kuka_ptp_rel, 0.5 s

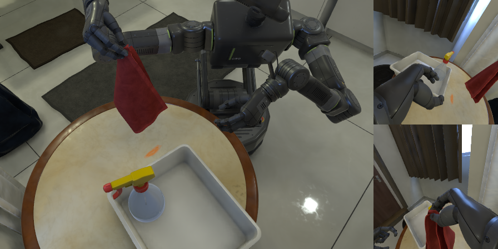R joints 126 75 -27 95 -89 97 -116, 478 -416 1116, 47 62 -63, 87 -47 18, 0, tips 15 37 125, 23 51 124, 6 52 123, -10 43 56, -22 42 51. L joints 104 10 -50 102 -117 70 -93, 539 -161 926, -22 -79 -57, -96 26 0, 42, tips 15 -19 124, 24 -75 125, 6 -75 125, -10 -40 66, -21 -39 60. Torso joints 47. Camera 1023 -284 1581, -57 3 -82, 4 100 0

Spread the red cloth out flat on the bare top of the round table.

R: PTP_REL {A1 4.51, A2 -1.76, A3 -3.31, A4 9.14, A5 -13.62, A6 7.08, A7 14.73}
R: GRIP(0.2)
L: PTP_REL {A1 -0.28, A2 -7.84, A3 -4.86, A4 -6.79, A5 -5.15, A6 -4.27, A7 0.74}
L: GRIP(26.1)
L: SET_thumb({thumb_x 0.2, thumb_y -1.7, thumb_z 0.0})
L: SET_index({index_x 0.0, index_y 1.6, index_z 0.0})
L: SET_middle({middle_x 0.5, middle_y 1.9, middle_z 0.0})
L: SET_ring({ring_x 0.1, ring_y -0.7, ring_z -0.5})
L: SET_little({little_x 0.9, little_y 0.0, little_z -0.5})
